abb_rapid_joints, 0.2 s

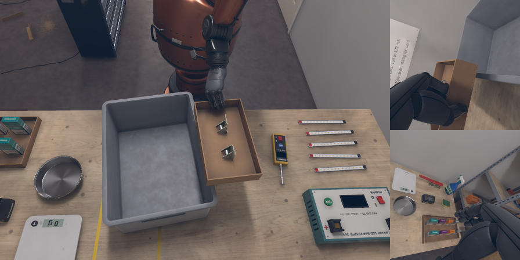R joints -44 35 -21 75 -28 48 37, 567 18 1454, 0 0 -100, 100 0 0, 81, tips 13 -10 103, 18 89 104, 3 90 105, -11 90 102. L joints 30 32 -2 137 24 -58 -43, 381 414 1143, 2 39 -92, -88 -43 -21, 0, tips 14 -35 103, 17 -45 105, 3 -41 105, -10 -38 102. Torso joints 392. Camera 778 655 1734, -41 -33 -85, -68 73 5
T_ROB_R: MoveAbsJ [-43.7,35.2,-20.8,75.3,-27.8,48.4,36.8], vmax, fine, tool0;
T_ROB_R: g_MoveTo 80.6;
T_ROB_R: Set_thumb [12.5,-10.3,103.3];
T_ROB_R: Set_index [17.8,89.0,104.3];
T_ROB_R: Set_middle [3.3,89.6,105.3];
T_ROB_R: Set_ring [-10.6,89.9,102.2];
T_ROB_L: MoveAbsJ [30.1,32.0,-1.6,137.4,24.2,-57.6,-43.4], vmax, fine, tool0;
T_ROB_L: g_MoveTo 0.0;
T_ROB_L: Set_thumb [14.2,-34.8,103.3];
T_ROB_L: Set_index [17.0,-45.4,105.1];
T_ROB_L: Set_middle [2.6,-41.0,104.7];
T_ROB_L: Set_ring [-9.6,-38.0,102.1];
Set_torso [392.3];

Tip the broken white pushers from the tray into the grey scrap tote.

T_ROB_R: MoveAbsJ [-43.7,35.0,-20.8,75.5,-27.8,48.3,36.8], vmax, fine, tool0;
T_ROB_L: MoveAbsJ [24.1,35.7,1.9,132.0,35.0,-58.1,-48.2], vmax, fine, tool0;
T_ROB_L: g_MoveTo 0.2;
T_ROB_L: Set_thumb [15.3,-66.8,83.3];
T_ROB_L: Set_index [16.1,-22.9,92.6];
T_ROB_L: Set_middle [4.3,-30.4,98.7];
T_ROB_L: Set_ring [-8.9,-33.1,99.2];
